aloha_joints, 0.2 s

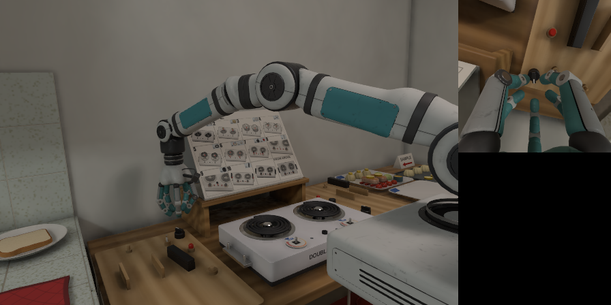R joints -21 63 47 0 70 -34, 736 263 104, -1 0 -100, 58 82 -1, 40, tips 0 -27 147, 27 -8 147, 17 23 147, -17 23 147, -26 -8 147. Torso joints 694. Base. Camera -159 554 446, 87 -47 -18, -48 -87 -5
[-0.368, 1.107, 0.824, 0.006, 1.220, -0.590, 0.25, 0.000, -0.027, 0.147, 0.027, -0.008, 0.147, 0.017, 0.023, 0.147, -0.017, 0.023, 0.147, -0.026, -0.008, 0.147, 0.694, 0.000, 0.000, 0.000]

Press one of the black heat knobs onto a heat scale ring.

[-0.365, 1.153, 0.809, 0.004, 1.177, -0.626, 0.25, 0.000, -0.027, 0.146, 0.027, -0.008, 0.147, 0.017, 0.022, 0.147, -0.017, 0.023, 0.147, -0.026, -0.008, 0.147, 0.694, 0.000, 0.000, 0.000]
